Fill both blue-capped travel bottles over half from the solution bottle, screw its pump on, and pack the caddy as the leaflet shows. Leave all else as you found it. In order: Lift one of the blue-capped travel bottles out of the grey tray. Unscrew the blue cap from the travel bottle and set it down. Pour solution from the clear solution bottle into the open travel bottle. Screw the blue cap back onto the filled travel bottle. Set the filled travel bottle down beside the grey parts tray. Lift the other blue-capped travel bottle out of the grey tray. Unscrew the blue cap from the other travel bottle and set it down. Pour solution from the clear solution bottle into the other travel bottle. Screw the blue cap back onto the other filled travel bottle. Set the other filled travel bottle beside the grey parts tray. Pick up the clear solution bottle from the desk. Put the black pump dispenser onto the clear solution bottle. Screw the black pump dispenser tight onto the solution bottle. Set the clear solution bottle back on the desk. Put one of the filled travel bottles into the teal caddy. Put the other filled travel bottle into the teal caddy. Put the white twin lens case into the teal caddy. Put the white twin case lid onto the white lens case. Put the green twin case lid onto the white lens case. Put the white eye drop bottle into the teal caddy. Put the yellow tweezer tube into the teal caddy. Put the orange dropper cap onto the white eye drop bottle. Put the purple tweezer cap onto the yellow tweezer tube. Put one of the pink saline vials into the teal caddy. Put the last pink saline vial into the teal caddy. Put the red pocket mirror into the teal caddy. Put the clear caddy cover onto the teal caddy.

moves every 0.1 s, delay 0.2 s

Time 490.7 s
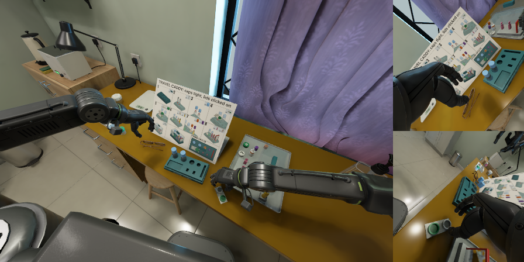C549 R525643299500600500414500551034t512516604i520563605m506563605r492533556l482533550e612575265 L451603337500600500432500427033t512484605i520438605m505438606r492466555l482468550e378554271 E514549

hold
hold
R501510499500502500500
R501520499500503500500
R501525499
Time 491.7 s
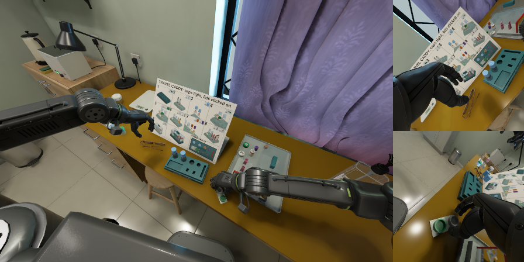C549 R525652299500600500415500553034t512516604i520563605m506563605r492533556l482533550e611581264 L451603337500600500432500427033t512484605i520438605m505438606r492466555l482468550e378554271 E514549

hold
Rt500504500i500496500m500496500
Rt500510500i500491500m500490500
Rt500512500i500489500m500488500
Rt501502500i500499500m500499500
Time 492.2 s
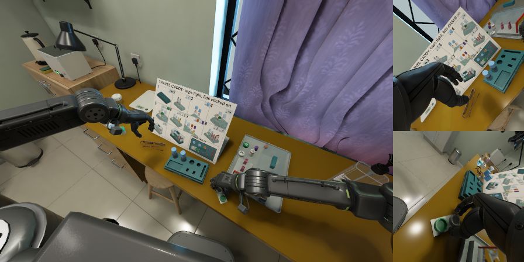C549 R525652299500600500415500553033t512516604i520562605m506562605r492533556l482533550e611581264 L451603337500600500432500427033t512484605i520438605m505438606r492466555l482468550e378554271 E514549

Rt501507498i500498499m499498498r500501499
Rt502514495i499495498m499495497r500500497l501500498
Rt502518494i499491498m499491497
Rt501516495r500500498
Ri498490497m500491497r500500498l501500498
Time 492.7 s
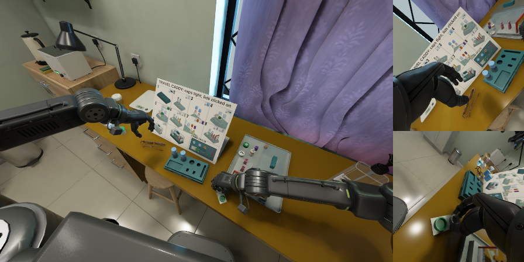C549 R525652299500600500415500553017t513525604i520556605m505555605r492534554l482533549e611581264 L451603337500600500432500427033t512484605i520438605m505438606r492466555l482468550e378554271 E514549

Rt501516495r500500498
Rr500500498l500500498
Ri499491497r500500498l500500498
hold
Rt500517494r500500498l500501498
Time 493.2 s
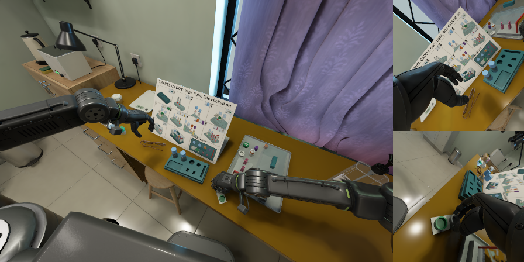C549 R525652299500600500415500553016t513525604i519555605m505554605r492533551l483533546e611581264 L451603337500600500432500427033t512484605i520438605m505438606r492466555l482468550e378554271 E514549

hold
R500499499
R498491500r499501499l500501499
R496479502500498500500 L500499499499500500500
R484472508500492501500
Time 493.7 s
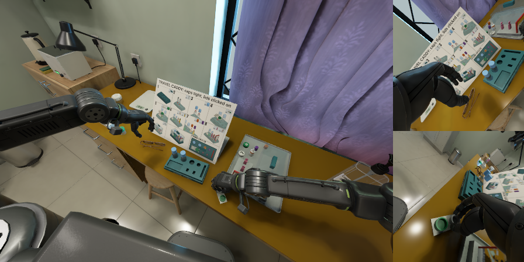C549 R525652299500600500415500553016t512525604i520554605m505554605r492533549l482534544e611581264 L451603337500600500432500427033t512484605i520438605m505438606r492466555l482468550e378554271 E514549

R468472516500485501500
R454475524500479500500r500501499l500501500
R446477528500475500500
R444478529500474500500
R444478530500473500500
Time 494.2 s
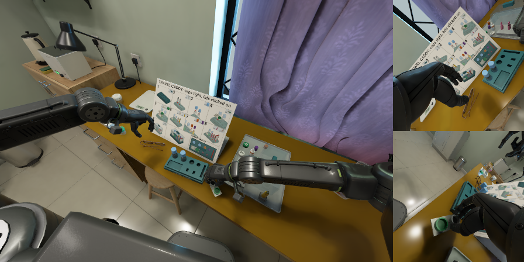C549 R513641306500600500407500536016t512525604i520554605m505554605r491535547l482535543e599571280 L451603337500600499432499427033t512484605i520438605m505438606r492466555l482468550e378554272 E514549

R444477529500473500500
R443477529501473501500
R445478527501474502500
R448480525501476502500
R457485520500480501500
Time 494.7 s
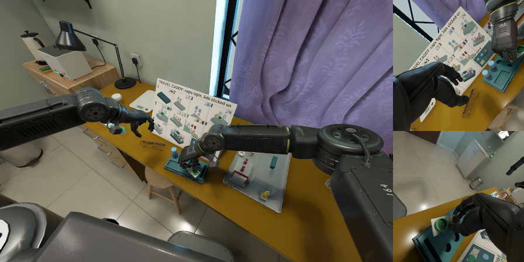C549 R491633318501600500400501499016t512525604i520554605m505554605r491535547l482535543e578567292 L451603336500600499432499427033t512484605i520438605m505438606r492466555l482468550e379554271 E514549

R468492515500485501500e450512502
R481497508501491500500
R492500503
R499500500501499500500
hold
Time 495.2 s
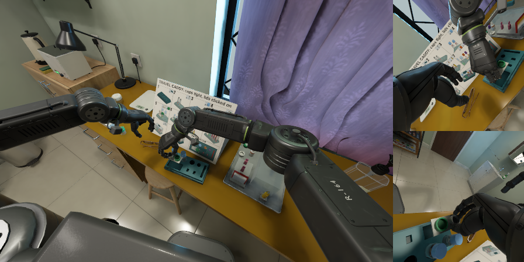C549 R473628327500600499404499471016t512525604i520554605m505554605r491535547l482535543e555572295 L452604336500600499432500427033t512484605i520438605m505438606r492466555l482468550e379554271 E514549

hold
hold
hold
hold
hold
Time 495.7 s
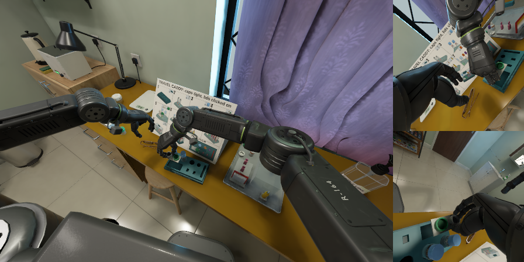C549 R472628327500600500405500470016t512525604i520554605m505554605r491535547l482535543e554573295 L452604336500600499432500427033t512484605i520438605m505438606r492466555l482468550e379554271 E514549

R501509498499499501500
R501518498499498501500
R501527498499498501500
R501530498
R501530498
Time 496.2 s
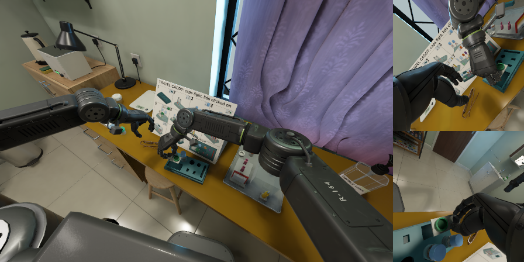C549 R472632327499600499405499469016t512525604i520554605m505554605r491535547l482535543e552576294 L452604336500600499432500427033t512484605i520438605m505438606r492466555l482468550e379554271 E514549

R501527498
R501518499
hold
R500502499
hold
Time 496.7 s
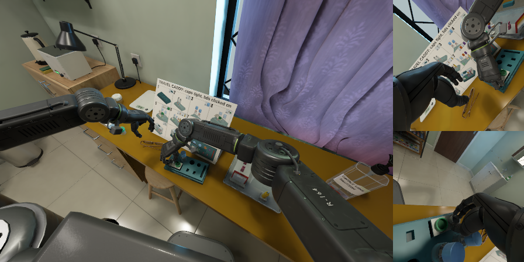C549 R472643327499600498405498468016t512525604i520554605m505554605r491535547l482535543e549582292 L452604336500600499432500427033t512484605i520438605m505438606r492466555l482468550e379554271 E514549

hold
hold
hold
R501498499
hold
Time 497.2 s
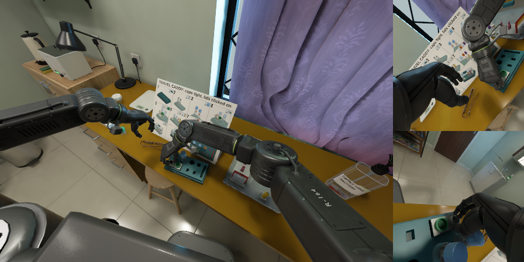C549 R472644327499600498405498468016t512525604i520554605m505554605r491535547l482535543e549582291 L452604336500600499432500427033t512484605i520438605m505438606r492466555l482468550e379554271 E514549

hold
hold
hold
Rt503517495i498491497r500501500l501499501
hold
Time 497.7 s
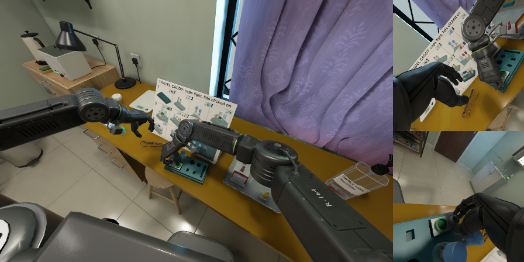C549 R472644327499600499405498468016t512525604i520554605m505554605r491535547l482535543e549582292 L452604336500600499432500427033t512484605i520438605m505438606r492466555l482468550e379554271 E514549

Rl501499501
Rt502517494l501498501
Rt501517494
Ri499490497l501499501
hold
